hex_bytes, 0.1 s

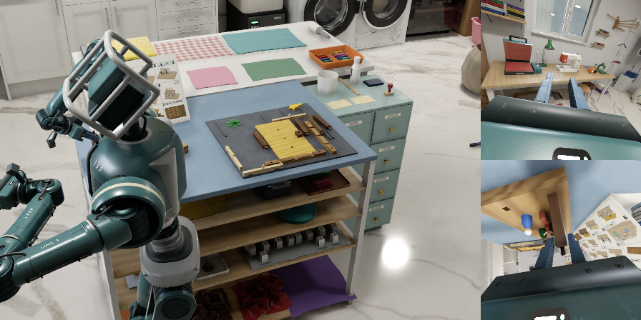R -552 1085 1798, 55 65 53, -69 0 72, 28. L -700 878 1190, -99 0 11, 11 1 99, 30. Base. Camera 1225, 0 55 83, 100 0 0

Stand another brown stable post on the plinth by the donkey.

7ED8007F0800800800B14800800800800800800B90800800800
